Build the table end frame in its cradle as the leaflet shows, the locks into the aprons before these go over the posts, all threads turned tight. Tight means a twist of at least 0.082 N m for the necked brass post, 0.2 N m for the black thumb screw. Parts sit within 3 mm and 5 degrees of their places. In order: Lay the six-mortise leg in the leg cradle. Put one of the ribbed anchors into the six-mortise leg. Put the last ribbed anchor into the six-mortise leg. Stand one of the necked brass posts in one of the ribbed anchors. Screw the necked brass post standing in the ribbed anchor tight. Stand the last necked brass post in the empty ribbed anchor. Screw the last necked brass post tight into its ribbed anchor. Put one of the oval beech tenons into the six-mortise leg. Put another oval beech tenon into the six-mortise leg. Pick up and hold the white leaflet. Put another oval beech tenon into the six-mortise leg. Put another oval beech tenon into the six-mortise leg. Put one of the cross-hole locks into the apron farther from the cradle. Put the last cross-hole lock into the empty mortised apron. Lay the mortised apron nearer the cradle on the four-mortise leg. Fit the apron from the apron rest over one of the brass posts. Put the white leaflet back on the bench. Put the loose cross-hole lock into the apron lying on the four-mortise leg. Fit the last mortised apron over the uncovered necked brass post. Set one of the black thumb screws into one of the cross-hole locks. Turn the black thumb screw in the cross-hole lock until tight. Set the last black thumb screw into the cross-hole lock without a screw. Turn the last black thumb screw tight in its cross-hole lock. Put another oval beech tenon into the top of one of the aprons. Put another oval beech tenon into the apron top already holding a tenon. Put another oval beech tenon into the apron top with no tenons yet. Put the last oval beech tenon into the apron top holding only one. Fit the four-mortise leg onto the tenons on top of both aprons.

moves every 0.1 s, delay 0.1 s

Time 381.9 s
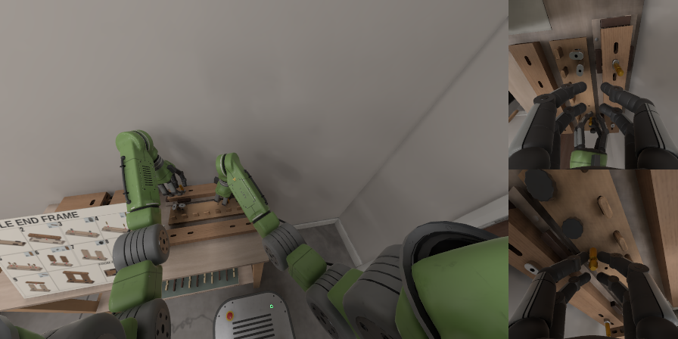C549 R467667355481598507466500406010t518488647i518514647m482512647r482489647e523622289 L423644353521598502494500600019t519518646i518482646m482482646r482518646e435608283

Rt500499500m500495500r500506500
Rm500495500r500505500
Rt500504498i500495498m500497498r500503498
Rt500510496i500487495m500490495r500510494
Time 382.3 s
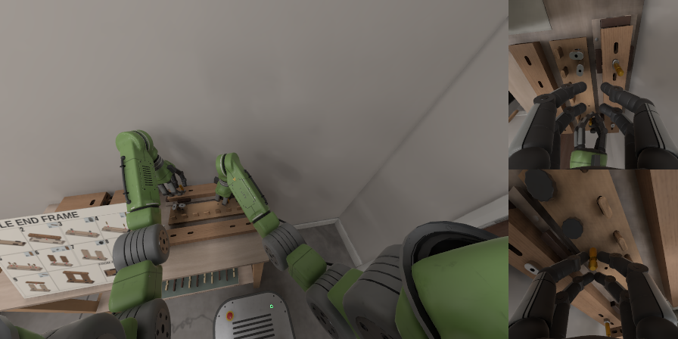C549 R467667355481598507466500406010t518487647i518513647m482508647r482494647e523622289 L423644353521598502494500600019t519518646i518482646m482482646r482518646e435608283

Rt500514494i500480491m500483490r500517490
R501498499t500514494i500479490m500482490r500518490
R501495499
R501491499
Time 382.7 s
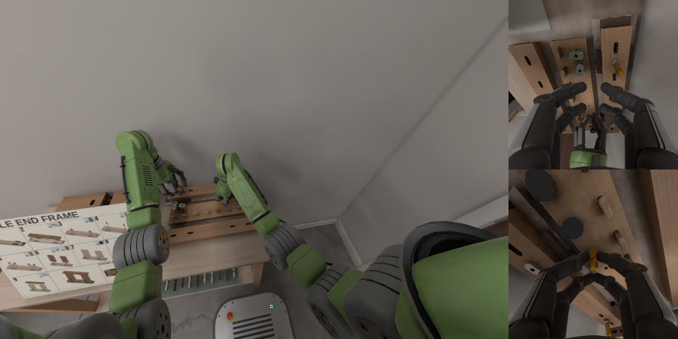C549 R467667355481598507466500406006t518489646i518511646m482506645r482495645e523622289 L423644353521598502494500600019t519518646i518482646m482482646r482518646e435608283

R501487500
R502481506500495500500
R503473518499486500500
R506470531499477500500
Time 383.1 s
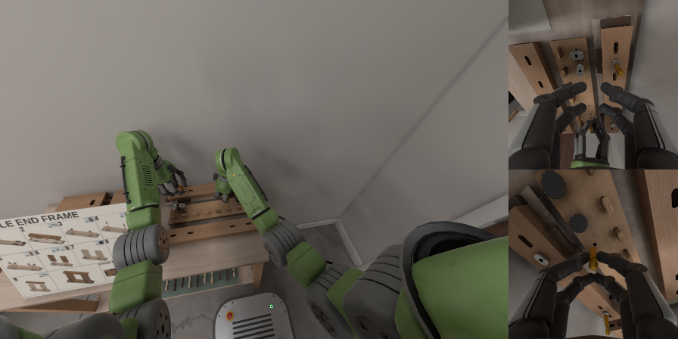C548 R467661357480598506471500404006t518489646i518511646m482506645r482495645e522620291 L423644353521598502494499600019t519518646i518482646m482482646r482518646e435608283

R511475540500470499500
R513485538501473499500
R511496528501483501500
R507503516501493501500
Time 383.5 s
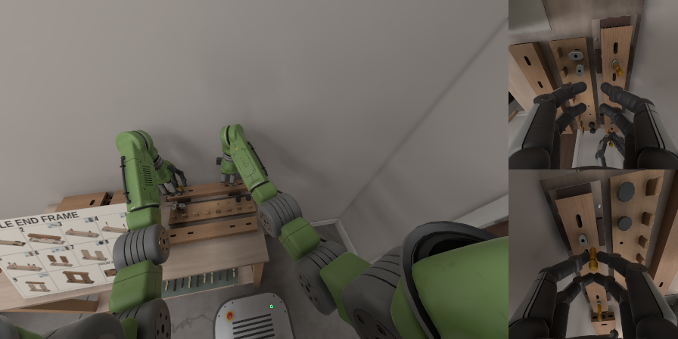C549 R471652372481598497507499400006t518489646i518511646m482506645r482495645e520606305 L423644352521598502494500600019t519518646i518482646m482482646r482518646e435608282

R503502505501498501500
hold
R501499498
hold
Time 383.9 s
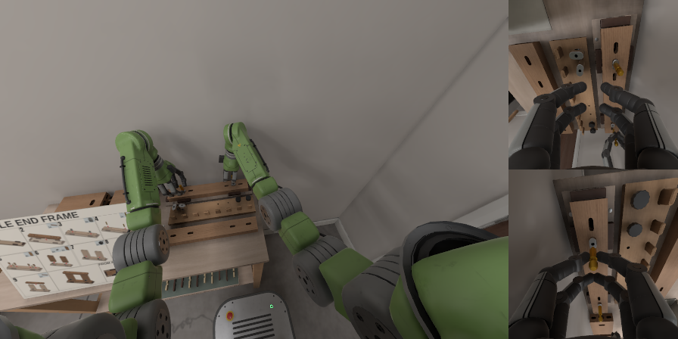C549 R472653375479598497511499401006t518489646i518511646m482506645r482495645e520604309 L423644352521598502494499600019t519518646i518482646m482482646r482518646e435608282

R501501500
R501504500501500499500
R501506499501501498500
R500506498
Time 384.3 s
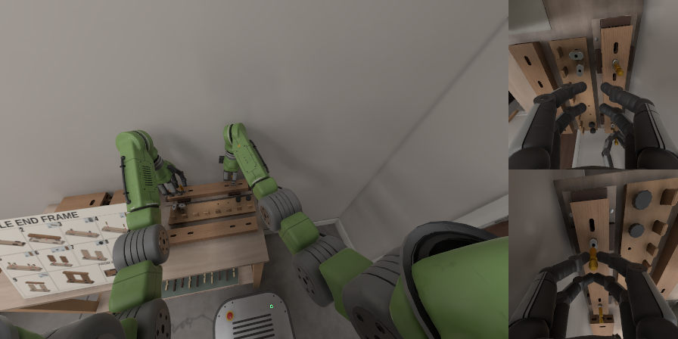C549 R472655375480598498511500401006t518489646i518511646m482506645r482495645e520605308 L423644352521598502494500600019t519518646i518482646m482482646r482518646e435608282

R500505498500500500500
R501505499
R502505499
R501505499
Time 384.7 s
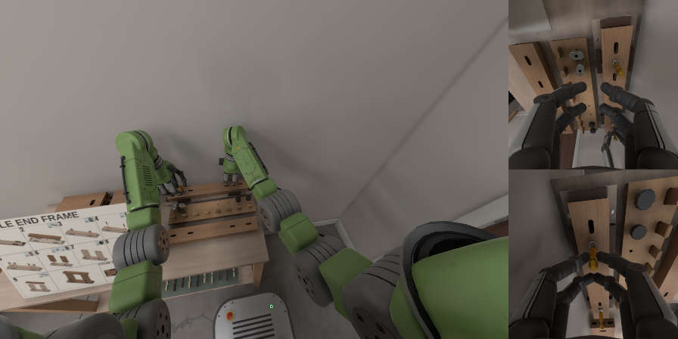C549 R471657375481598498510500401006t518489646i518511646m482506645r482495645e520606308 L423644352521598502494500600019t519518646i518482646m482482646r482518646e435608282

R501504499
hold
hold
hold
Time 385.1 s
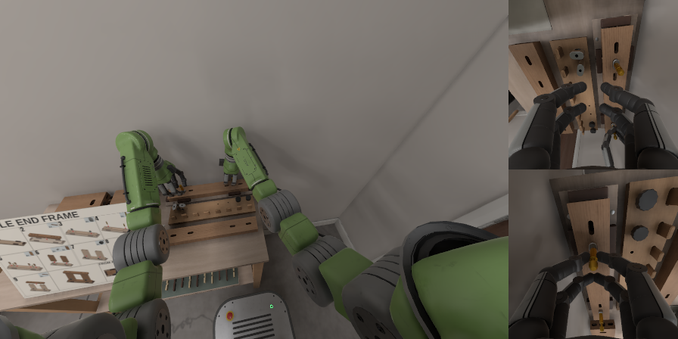C548 R471658375481598498510500401006t518490646i518512646m482506645r482495645e519606309 L423644353521598502494499600019t519518646i518482646m482482646r482518646e435608283

R502502502500524499500t500516493i500475488m500479489r500521488
R502502505500548499500t500525486i500464477m500468478r500532477
R504502506500559500500t500528484i500460473m500464474r500536473
R505502506500560501500t500527483i500460472
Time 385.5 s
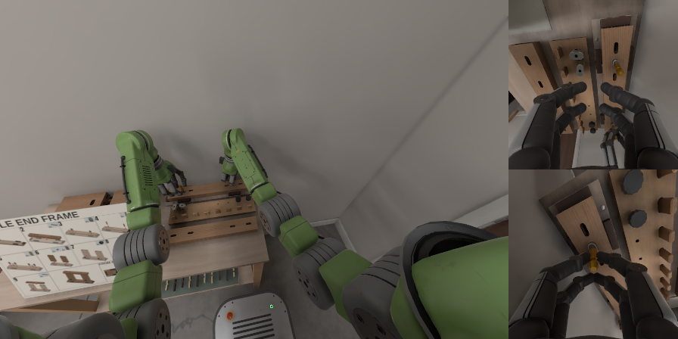C548 R472658377483598506468500405005t518490646i518511646m482505645r482496645e519609307 L423644353521598502495500600019t519518646i518482646m482482646r482518646e435608283

R507502505500561501500
R508502504500561500500
R508502502500561500500
R508502501500561500500
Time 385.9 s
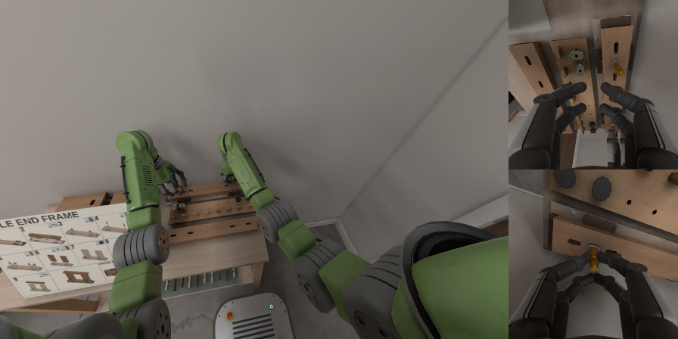C548 R474659380493598517408500461004t518491646i518511646m482505645r482496645e518613304 L423644353521598502494500600019t519518646i518482646m482482646r482518646e435608283

R509502499500560501500
R509502497500560501500
R508502496500561500500
R507502495500561500500
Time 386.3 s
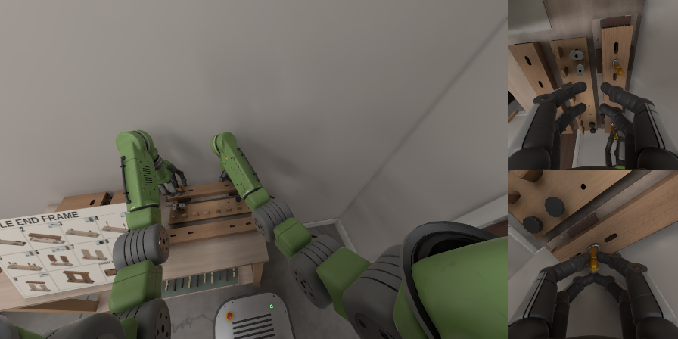C548 R478659379507598517410499544004t518491645i518511646m482505645r482496645e515613305 L423644353521598502494499600019t519518646i518482646m482482646r482518646e435608283

R506501493500561500500
R505501493500557500500
R504501495500537500500
R503501497500515500500
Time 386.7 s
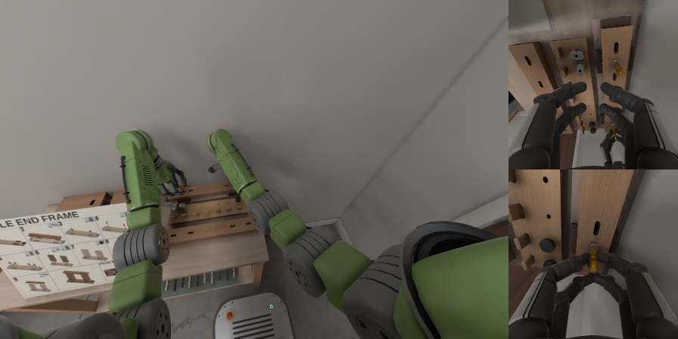C548 R480659377517598507470499595004t518490646i518511646m482505645r482496645e512609309 L423644353521598502494499600019t519518646i518482646m482482646r482518646e435608283

R502501499
hold
hold
R502499500500499498500t501521489i499469482m500472482r500529482
R501497500500497497500t500507497i500488495m500489495r500511495
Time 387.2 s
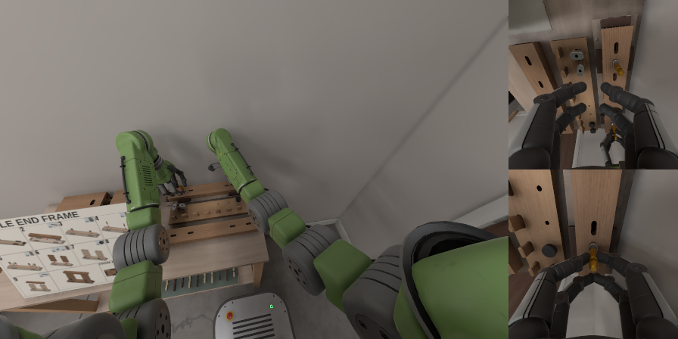C548 R480659377517598506475499597004t518490646i518511646m482505645r482496645e512608309 L423644353521598502494499600019t519518646i518482646m482482646r482518646e435608283

R501497500501494497500t500499500i500500501m500501500r500499500
R501498500501489499500t500499500i500501500
R501499502500472500500t500499499i500502499m500501499r500499499
R499499504500454500500t500499499i500502499m500501499r500499499
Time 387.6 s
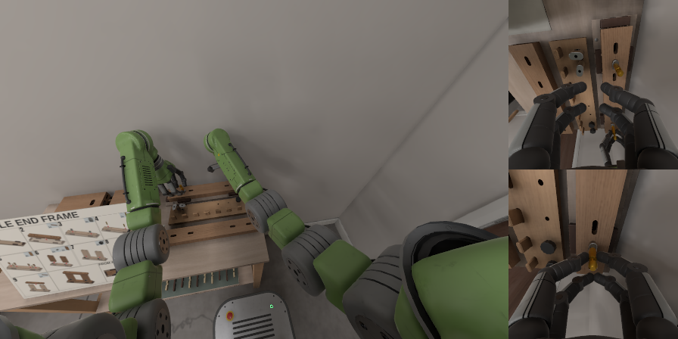C549 R480658377520598508467499594009t518487646i518512647m482507646r482494646e511608308 L423644352521598502495500600019t519518646i518482646m482482646r482518646e435607282

R498499504500444500500t500495499i500506499m500507500r500493500
R496499503500442500500t500493500i500506500m500509501r500490501
R495499502501442499500t500495501i500504501r500490502
R494500501501442500500t500499501m500506501
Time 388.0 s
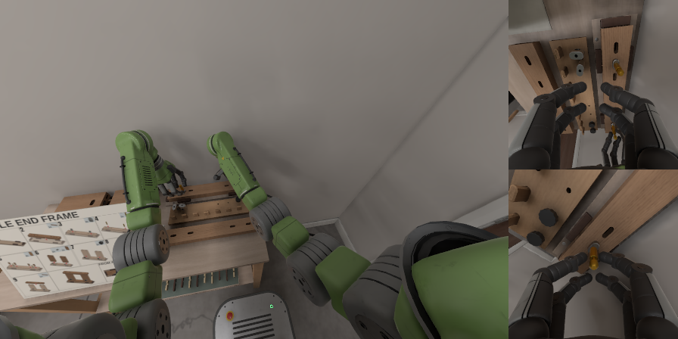C549 R478658379510598518413500549018t518483645i518517645m482513645r482489645e514612305 L423644353521598502495500600019t519518646i518482646m482482646r482518646e435608282

R494500499500442500500
R494499498500442500500r500498500
R495499497500442500500
R495500495500442499500
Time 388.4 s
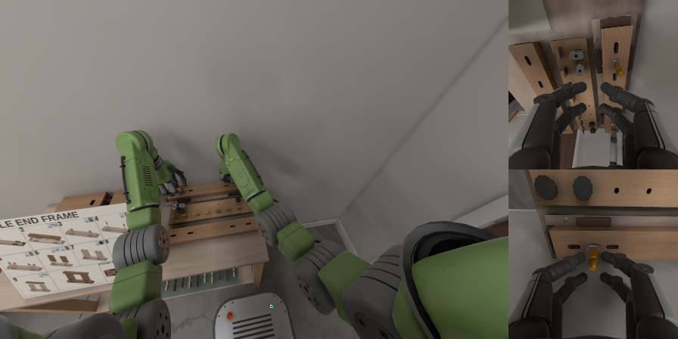C549 R474658379493598520405500469021t518482646i518519647m482518646r482482647e518615303 L423644353521598502494500600019t519518646i518482646m482482646r482518646e435608282

R496499494500442500500
R497499493500442500500
R498498493500442500500
R499499493501445500500
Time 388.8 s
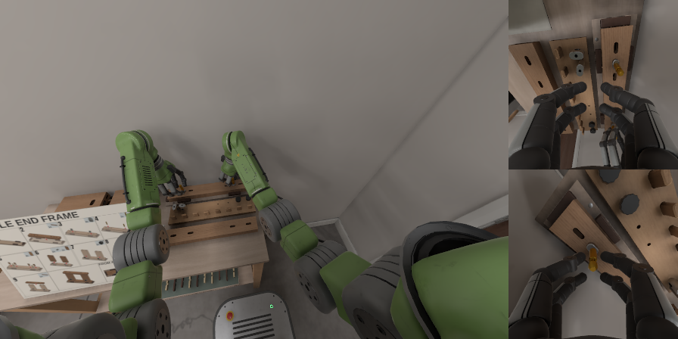C549 R472658377481598509459500409021t518482646i518519647m482518646r482482647e520612305 L423644353521598502494500600019t519518646i518482646m482482646r482518646e435608282

R500499495500464500500
Re500488503
R501499498500498500500
R502499498
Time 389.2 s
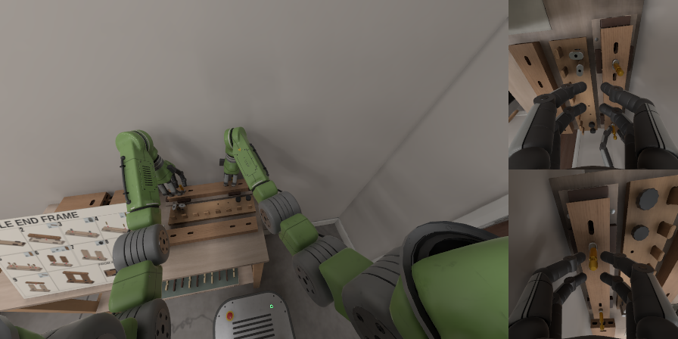C549 R471658375480598498510500401021t518482646i518519647m482518646r482482647e520608308 L423644352521598502494500600019t519518646i518482646m482482646r482518646e435608282

hold
Rt500502500i500497500m500498500r500503500
Rt500505500i500495500m500496500r500505500
hold
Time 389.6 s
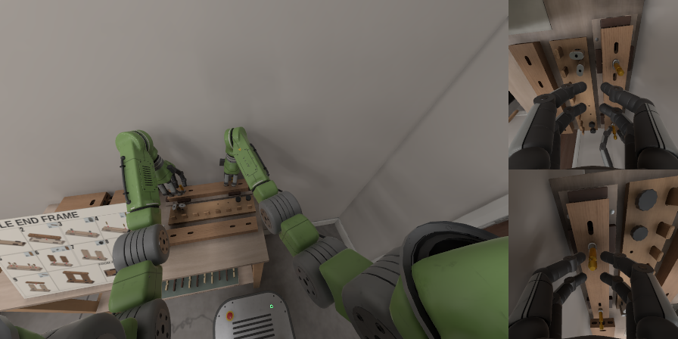C549 R472658375480598498510501400020t518482646i518518647m482518646r482482647e520607308 L423644353521598502494500600019t519518646i518482646m482482646r482518646e435608282

Rt500505500i500495500m500496500r500505500
Rt500505500i500495500m500496500r500505500
R501499499m500496500
Rt500501500i500499500m500498501r500501500
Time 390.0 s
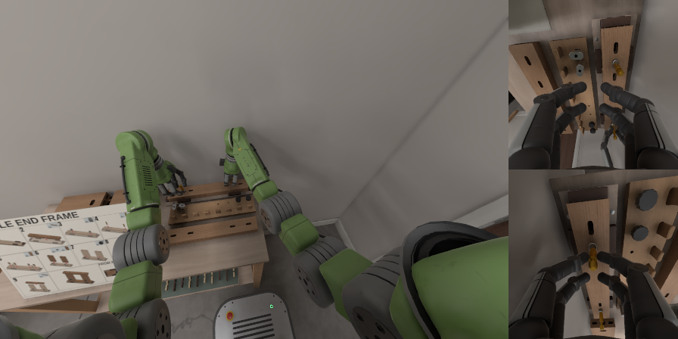C549 R472658375480598498510501400009t518488647i518513647m482513646r482488647e520607308 L423644352521598502494500600019t519518646i518482646m482482646r482518646e435608282

Rt500510495i500484493m500487494r500514493
R501499499500504500500t500519490i500472485m500476487r500525486
R501500502500524500500t500520490i500472484m500476486r500525486
R502500505500545501500t500518491i500474486m500481490r500519490
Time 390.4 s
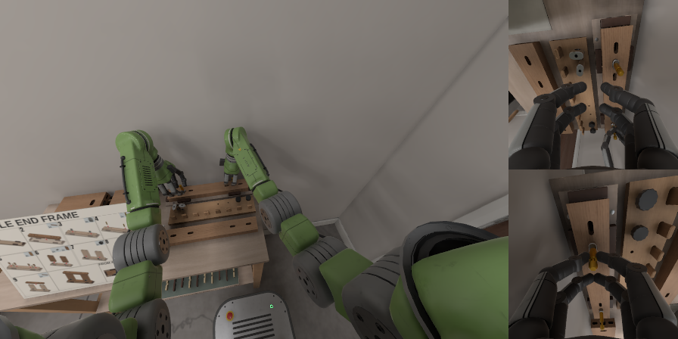C549 R472658375480598499508500400006t518489646i518511647m482506644r482495644e520608308 L423644352521598502494500600019t519518646i518482646m482482646r482518646e435608282

R503500506501557501500i500475487m500483491r500517491
R504500505501560500500t500516493i500476488
R506500505500560500500i500477488m500484492r500516492
R507500504500560501500t501515493i500478489m500485492r500515492
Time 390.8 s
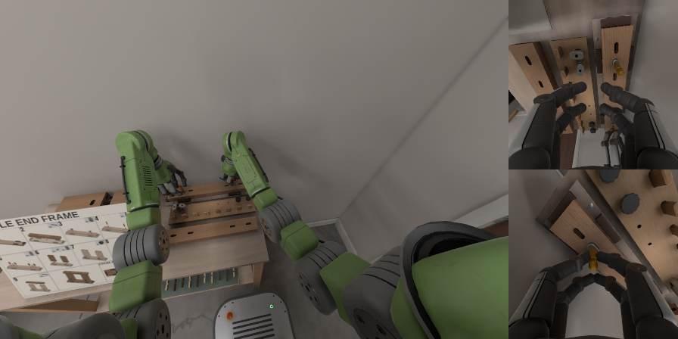C548 R472658378484598513440501420005t518490646i518511646m482506644r482496644e520613304 L423644353521598502494500600019t519518646i518482646m482482646r482518646e435608283

R507500503500560501500m500486493r500514493
R508500501500560500500t500513494i500479491m500487494r500513494
R508500499500560500500i500480491
R508500498500560500500t500512494m500488494r500512494
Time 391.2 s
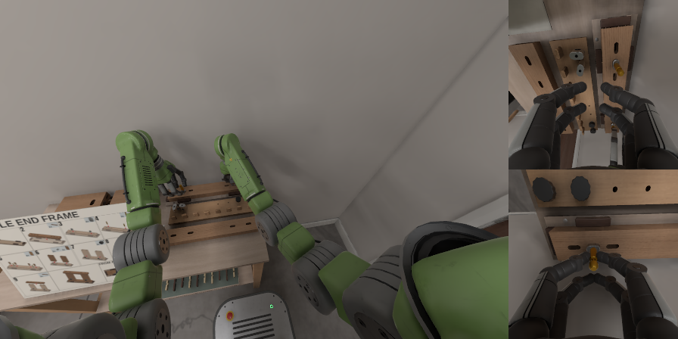C548 R476658380499598521400500493006t519490646i518511647m482506644r482496644e517614303 L423644353521598502494499600019t519518646i518482646m482482646r482518646e435608283

R508500497500560501500i500481491
R507500496500560501500t500511495i500482492m500489495r500511495
R506500494500560500500t500512495
R506500494500556500500t500513494i500481491m500488494r500512494
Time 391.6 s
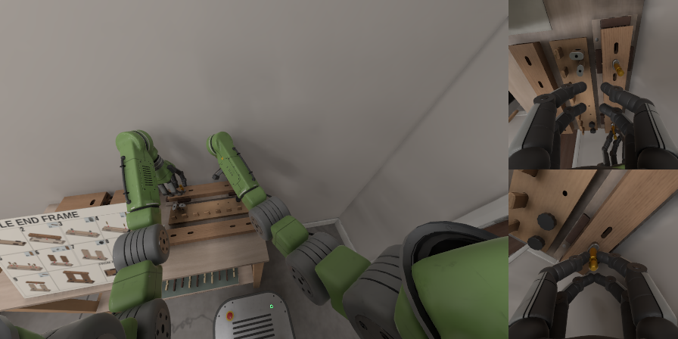C548 R479658379514598515429499571006t519489646i518511646m482507644r482496644e513611306 L423644353521598502494499600019t519518646i518482646m482482646r482518646e435608283

R504500496500537500500m500487494
R503500498500515500500
hold
Rt500514494
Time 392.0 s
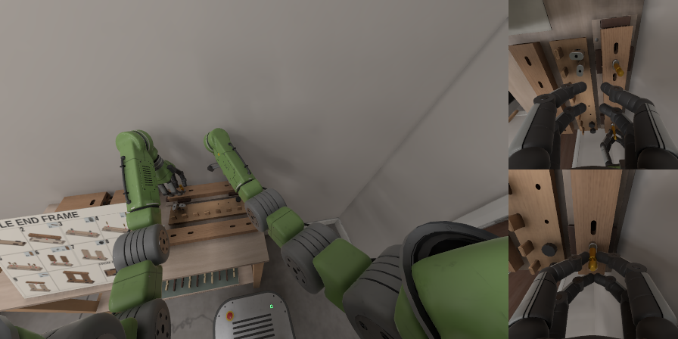C548 R480658377520598506476500597006t519489646i518511646m482507644r482496644e511607310 L423644353521598502494499600019t519518646i518482646m482482646r482518646e435608283

Rt500511496i500486494m500490496r500510496
R502499500500498500500t500504499i500495499m500497499r500503499
R503498500500496500500t500499500i500501500m500501500r500499500
R502498500500494500500t500499500i500501500r500499500
R502499501500489500500t500498499i500502499m500502499r500498499
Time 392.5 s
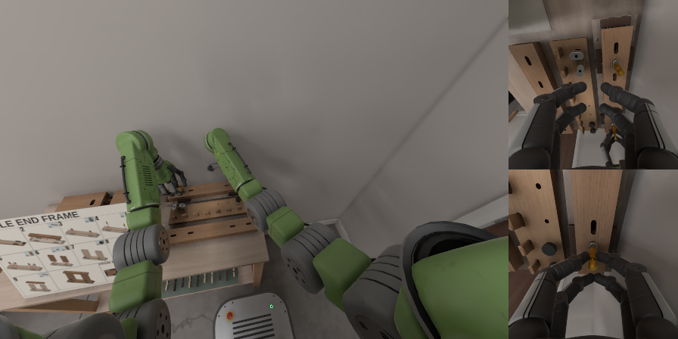C548 R480658377520598506474500597008t519488647i518512647m482508645r482495645e511607309 L423644353521598502494500600019t519518646i518482646m482482646r482518646e435608283

R500499502500472500500t500498499i500502499r500498499
R498499503500454500500t500495499i500506500m500506500r500492500
R496498503500444500500t500495500m500507502r500491502
R496499503500441500500t500497500m500507502r500491502
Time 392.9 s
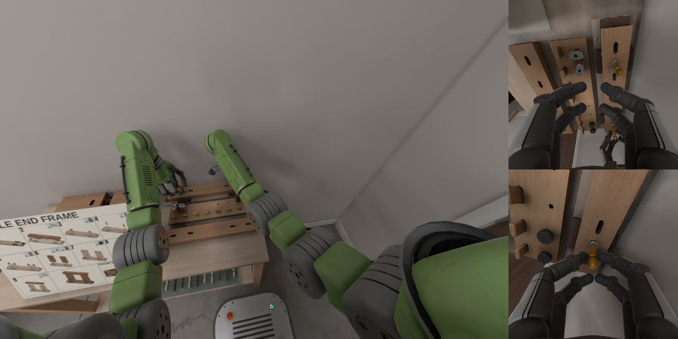C549 R479658378517598513440500580014t519485646i518514646m482510644r482492644e512610307 L423644352521598502495500600019t519518646i518482646m482482646r482518646e435607282

R496499502500441500500m500505502r500494502
R495500501500442500500
R494499500500442500500
R494499498500442500500m500501500r500499500
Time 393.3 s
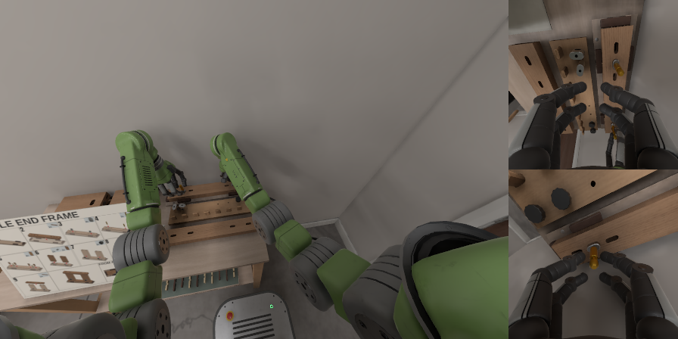C549 R476658380502598521400500510021t519481646i518518647m482517646r482483646e516614303 L423644353521598502494500600019t519518646i518482646m482482646r482518646e435608283

R494499496500442500500m500501500r500499500
R495500495500442500500
R496500494500442500500
R497499494500442500500
